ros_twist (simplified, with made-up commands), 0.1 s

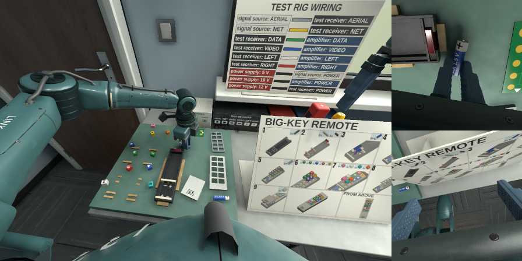R 379 -307 346, 1 1 -100, 0 -100 -1, 110. L 496 92 48, -1 0 -100, 96 -27 -1, 13. Base. Camera 112 10 496, 72 9 -68, 12 -99 0

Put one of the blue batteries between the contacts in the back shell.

right_twist: {linear: {x: 0.000, y: 0.000, z: 0.000}, angular: {x: 0.00, y: 0.00, z: 0.00}}
right_gripper: {position: 0.110}
left_twist: {linear: {x: 0.002, y: 0.001, z: 0.059}, angular: {x: 0.00, y: 0.00, z: 0.00}}
left_gripper: {position: 0.009}
cmd_vel: {linear: {x: 0.000, y: 0.000}, angular: {z: 0.00}}
